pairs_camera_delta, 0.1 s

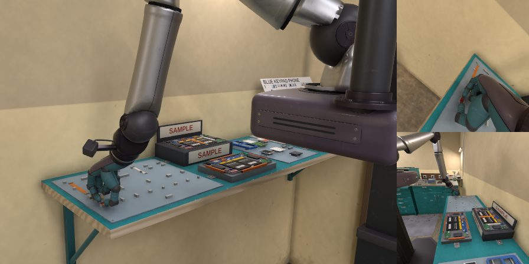R -224 172 841, -2 98 20, -77 -15 63, 9, tips 17 29 107, 18 62 108, 6 44 74, -10 40 66, -21 39 60. Base. Camera 355, 3 -98 -21

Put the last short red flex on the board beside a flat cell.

position x=+0 y=+0 z=+0 grip=-4 thumb thumb_x=+0 thumb_y=+3 thumb_z=-2 index index_x=+1 index_y=-4 index_z=-2 middle middle_x=+0 middle_y=+0 middle_z=-3 ring ring_x=+0 ring_y=+0 ring_z=-3 little little_x=+1 little_y=+0 little_z=-3 | base forward=+0 left=+0 turn_left=+0.0
